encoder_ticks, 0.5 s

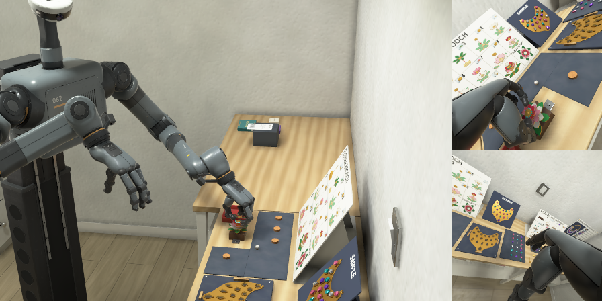R joints 31 67 -17 131 54 -90 52, 540 -239 356, 0 0 -100, 100 0 0, 96, tips 17 -13 122, 29 106 123, 6 107 125, -18 107 121. L joints 6 40 -30 105 14 -60 43, 553 252 46, -1 0 -100, -100 -2 1, 12, tips 17 -25 108, 26 -65 110, 6 -44 70, -13 -40 62. Torso joints 738. Base. Camera 1413 -1120 967, -51 77 -38, 84 55 -2
2396,2808,1851,3539,2661,1024,2642,96,17,-13,122,29,106,123,6,107,125,-18,107,121,2119,2505,1703,3241,2205,1369,2533,12,17,-25,108,26,-65,110,6,-44,70,-13,-40,62,738,0,0,2048

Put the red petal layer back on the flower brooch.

2397,2807,1850,3538,2660,1024,2641,96,17,-13,122,29,106,124,6,107,125,-18,107,121,2120,2501,1701,3233,2202,1375,2533,0,18,-27,107,25,-60,108,6,-44,71,-13,-40,63,738,0,0,2048
